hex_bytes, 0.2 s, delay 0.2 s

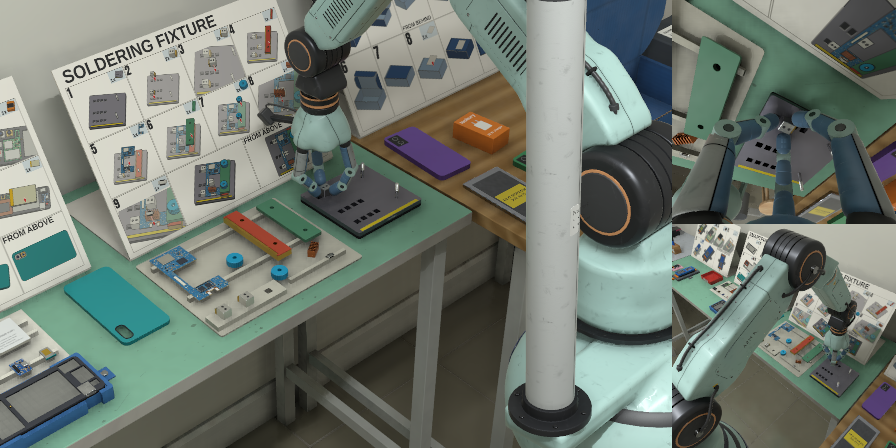R -14 1008 1489, 3 100 4, 74 -5 67, 19, tips 0 -15 146, 17 10 146, -16 9 146. Base. Camera 1841, 0 59 81, 100 -1 0

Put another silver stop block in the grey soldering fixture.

7FD8047DA800800800D878007D780D800800800800800800800800800
